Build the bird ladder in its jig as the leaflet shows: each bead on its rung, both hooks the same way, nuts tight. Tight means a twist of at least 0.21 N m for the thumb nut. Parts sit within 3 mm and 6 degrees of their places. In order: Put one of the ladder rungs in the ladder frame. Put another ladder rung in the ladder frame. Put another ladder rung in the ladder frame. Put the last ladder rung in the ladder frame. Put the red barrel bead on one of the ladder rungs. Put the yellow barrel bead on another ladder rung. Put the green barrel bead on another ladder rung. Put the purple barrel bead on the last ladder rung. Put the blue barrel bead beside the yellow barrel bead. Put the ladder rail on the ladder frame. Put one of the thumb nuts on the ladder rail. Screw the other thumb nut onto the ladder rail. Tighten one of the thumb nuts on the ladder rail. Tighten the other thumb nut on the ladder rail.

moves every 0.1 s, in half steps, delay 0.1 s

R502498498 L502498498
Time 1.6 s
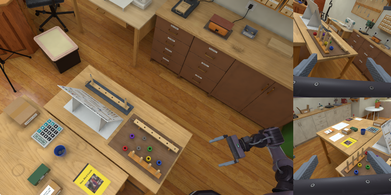C562 R609758309409534477476501597110e712792345 L586807216478516596591468526110e673808132

R502494498 L502494498
R502482498e500484500 L502484500e498484500
R502468498e500470498 L502468500e500466500
R502456498e500458500 L502456498e498458500
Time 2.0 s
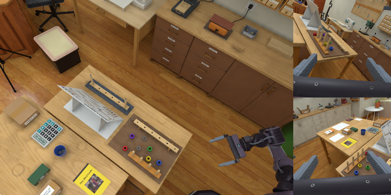C562 R609755309409534477476502597110e711790345 L586804216478516596591468526110e673807132

R504446498e500446506 L502446498e496460500
R504448498e500448506 L502448498e496458500
R502454500e500454502 L502454498e498458498
R502460498e500460500 L502460498e500460500
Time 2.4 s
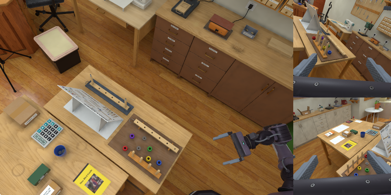C562 R609743309409534477476501597110e711777346 L586792216478517596591468526110e672795132

R502458498e500460500 L502460498e500460500
R502460498e500462498 L502460498e500460500
R502458498e500460500 L502458498e498460500
R502462498e500464498 L502464498e500460500
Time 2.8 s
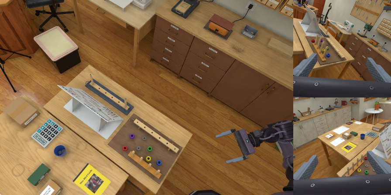C562 R609734309409534477476502597110e711768346 L586783216478517596591468526110e673786132

R502474498e500478490 L502474498e502462500
hold
L502498500
hold
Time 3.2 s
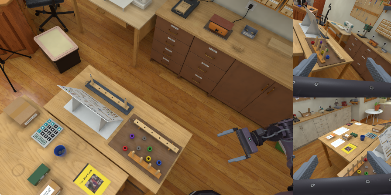C562 R609731309409534477476502597110e712765344 L586780216478517596591468526110e673781132

hold
hold
hold
B500497501
B501493502
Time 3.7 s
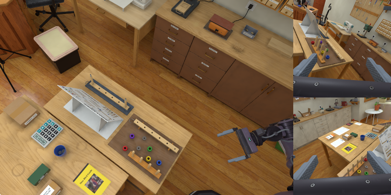C562 R609731309409534477476502597110e711765345 L586780216478517596591468526110e673781132

R504498502 B501488504
B502483505
B502478506
B503474507
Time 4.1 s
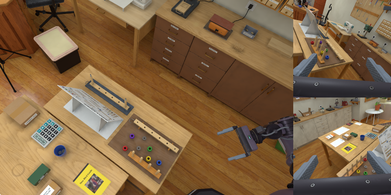C562 R609731312409534476475501597110e712765350 L587780219477516596591468527110e676781136

B503469509
B504465510
B504461511
B504458512
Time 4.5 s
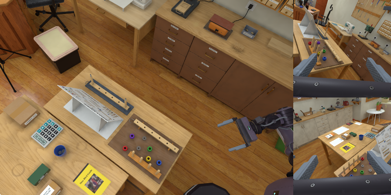C562 R612731323410534474473501596110e713765363 L592780229475516595590468529110e682781148

B505454513
B505451514
B506448515
B506445516
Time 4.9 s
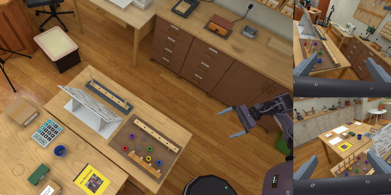C562 R615731338411534470469501595110e715765382 L599780244471516594589468533110e692781167

B506442517
B506440518
B507438518
B507437518
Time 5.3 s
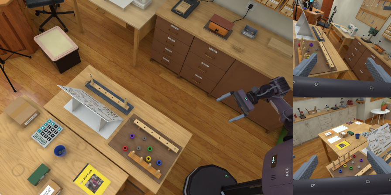C562 R617731359412534466464501593110e715765407 L607780264466516593587468537110e704781191

B507436518
B507435519
B507434519
B507434519
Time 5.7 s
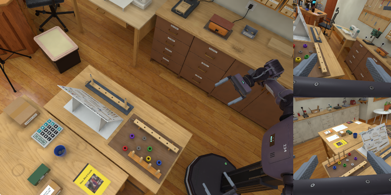C562 R619731381415534461459501591110e714765436 L614780286461516591585468542110e715781219

B508435519
B508436519
B507436518
B507437518
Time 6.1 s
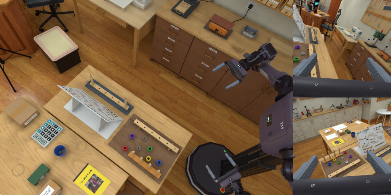C562 R620731408417534455453502588110e710765471 L621780312455517588582468548110e727781255

B507439518
B506441517
B506443516
B506446516
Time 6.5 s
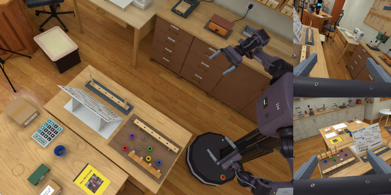C562 R619731427420534451449502586110e707765491 L625780331451517586579468552110e733781276

B505449515
B505452514
B505455513
B504459512
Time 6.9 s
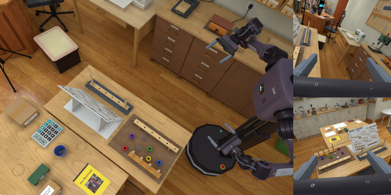C562 R617731447422534447444502583110e701765518 L628780352447517583577468556110e739781305

B504463510
B504467509
B503471509
B502475508
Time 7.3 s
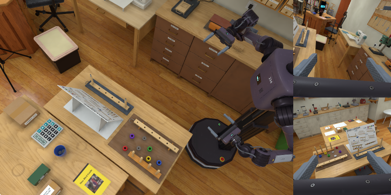C562 R616731460424534445442502581110e697765532 L629780365444517581575468558110e741781320

B502480506
B501485504
B501490503
B501494502
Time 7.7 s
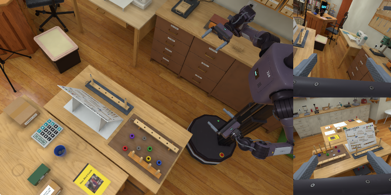C562 R615731466425534444441502580110e696765538 L630780371443517580574468559110e743781326

hold
B503497501
B508493503
B513487506
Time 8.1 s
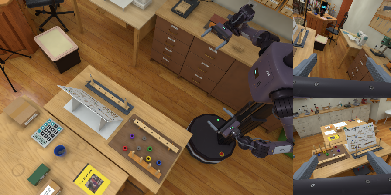C562 R614731466425534443440501580110e693765541 L629780372442516580574468560110e742781330

B517483508
B521479510
B525475511
B529472513
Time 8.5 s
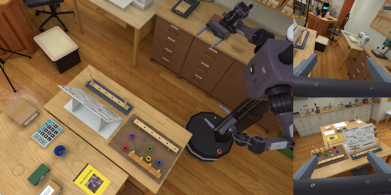C562 R606731471426534442438501579110e685765546 L624780377441516579572468561110e738781336

B533469515
B536466517
B539462518
B542459519
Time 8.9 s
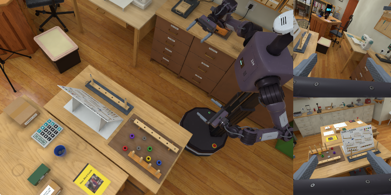C562 R588731481429534438434501575110e660765563 L611780388436516575569468565110e725781356

B544457520
B546455521
B548454522
B551453523
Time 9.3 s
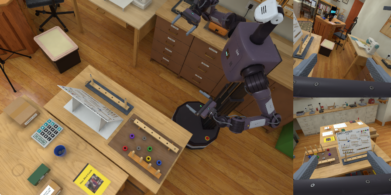C562 R565731494433534434430501571110e631765579 L594780402432517571565468569110e709781377

B552451524
B552450524
B552450524
B552451523
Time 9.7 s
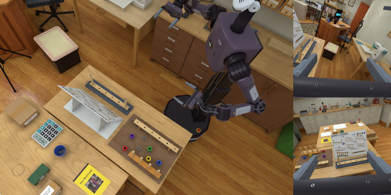C562 R542731503438534429425501566110e606765591 L576780414427517567560468573110e695781394

B551451523
B551451523
B550453523
B549454522
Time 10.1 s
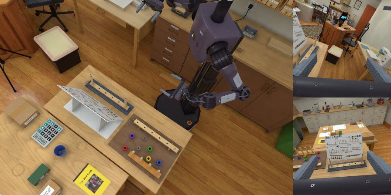C562 R511731514444534425420502560110e564765608 L552780428422517561554468578110e670781419

B546456521
B543458520
B541460519
B539463518
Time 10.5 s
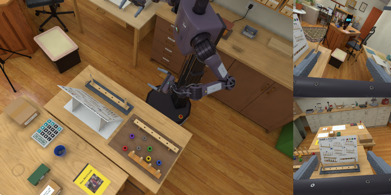C562 R488731520448534422417502556110e541765615 L534780436419517556549468581110e656781432

B535467516
B531470514
B528473513
B524476511
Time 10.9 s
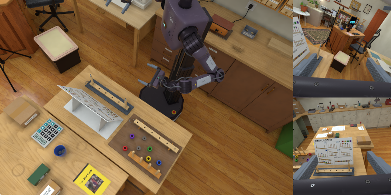C562 R469731524452534419414502551110e516765622 L519780442416517552545468583110e641781445

B520480509
B515485507
B511489506
B507493504
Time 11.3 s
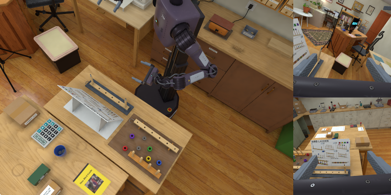C562 R457731526455534418413502549110e501765625 L510780446415517550543468584110e631781452

hold
hold
hold
hold
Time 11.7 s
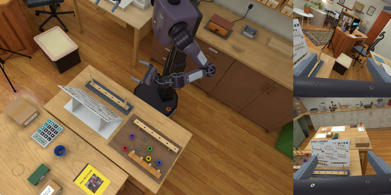C562 R455731526455534417412501548110e498765626 L508780446414517549542468585110e629781454

hold
hold
hold
hold
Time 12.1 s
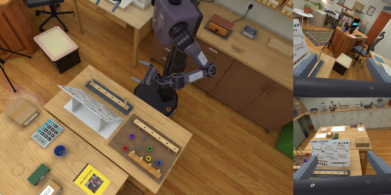C562 R455731526455534417412502548110e498765626 L508780446414517549542468585110e629781453

hold
B501501500
B508505503
B519512506
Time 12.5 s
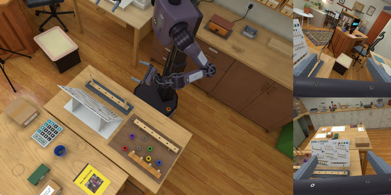C562 R455731526455534417412501548110e497765624 L508780446414516549542468585110e629781452

B528517509
B529517509
B521512506
hold
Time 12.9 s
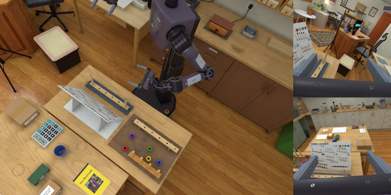C562 R448731513457534416411501546110e489765614 L503780435413517547540468586110e624781445

hold
hold
hold
hold
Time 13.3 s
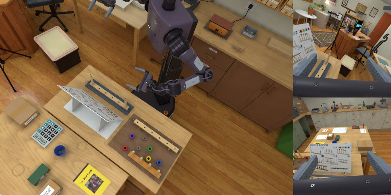C562 R448730512457534416411501546110e487766612 L503780434413516547540468586110e623781444

hold
hold
hold
hold
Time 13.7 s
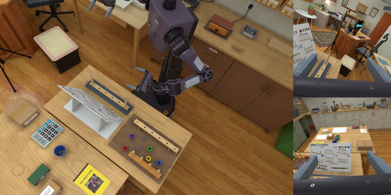C562 R446731511458534416411502546110e487765612 L501781433413517547540467586110e622781443

hold
R504498504 L504498504
R498500498
R496502492500498498500
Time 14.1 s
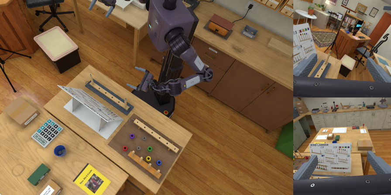C562 R447731512457534416411501546110e487765612 L502780433413516547540468586110e622781443

R498504490500498496500
R498504488500496496500e490502492
R498504486498496496500e488504488
R497506482498494494500e484500485
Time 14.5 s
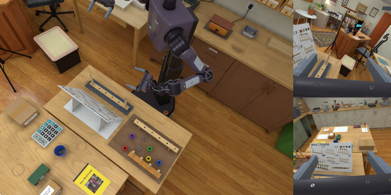C562 R445732509460535415410504544110e486764611 L501780433413517547540468586110e622781443

R495510478500492492500e482496487
R493514472500492490500e480494485
R493518468500492490500e479492481
R491520466502492490500
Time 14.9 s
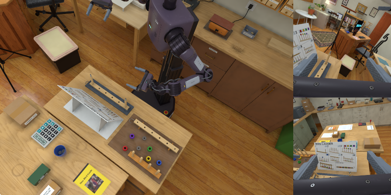C562 R444734504467537413409509539110e482764609 L502780433413517547540468586110e622781443

R491526464504492488500
R493530460504492488500
R491534458506490488500e473488477
R490542456508490488500e471480477
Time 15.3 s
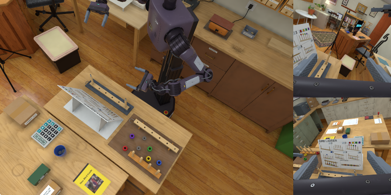C562 R441741494477543413407517533110e475762603 L502780433413517547540468586110e622781443

R489548458510492488500e473480479
R491554460514494490500e471480477
R489560462516494491500e471478475
R487566464516496491500e473476475
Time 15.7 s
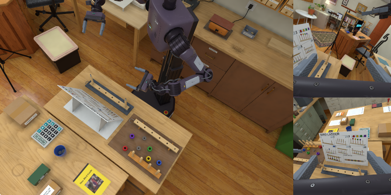C562 R438751486485551416407522529110e470758599 L502780433413517547540468586110e622781443

R485570469518496493500e473472475
R483574477522498495500e473470475
R478578487524500497500e475468475
R474580497524500499500e477466475
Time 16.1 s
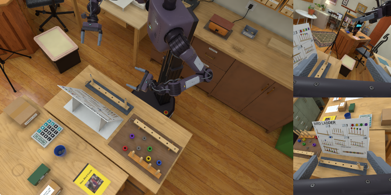C562 R434767478491564424408523530110e465753594 L502780433413517547540468586110e622781443

R470580507526502499500e481466481
R465578517526504501500e481464479
R459576527528504505500e483466479
R455572536528506505500e485464481
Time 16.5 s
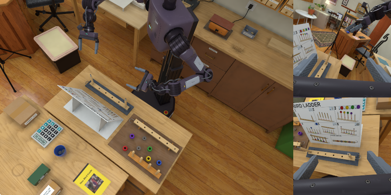C562 R427785479491578438408518535110e460745590 L502780433413516547540468586110e623781444

R450564546528508505500e487460484
R446556554526508507500e489464484
R446548558526506509500e491470484
R446542564526508511500e492466488
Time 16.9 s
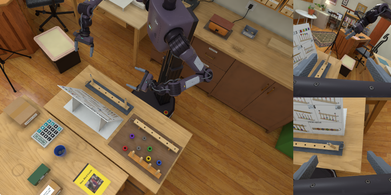C562 R416800488485588456410506542110e457737586 L502780433413516547540468586110e623781444

R446532566524510511500e494468490
R446522568522508511500e494470490
R450516564520508509500e494474490
R456512561518508509500e496478488
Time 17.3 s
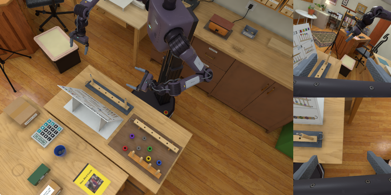C562 R403808503476593474412491547110e456730584 L502780433413516547540468586110e623781444

R462506555514506508500e498478494
R466502549512506506500e498484494
R473500541510506506500e496486490
R481500531508504504500
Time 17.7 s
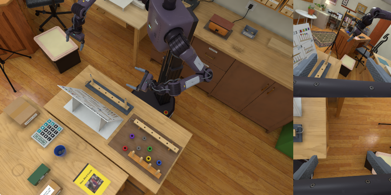C562 R394809515470594485416481550110e456725584 L502780433413516547540468586110e623781444

R487496522506502504500
R496498512 L502498500
hold
hold
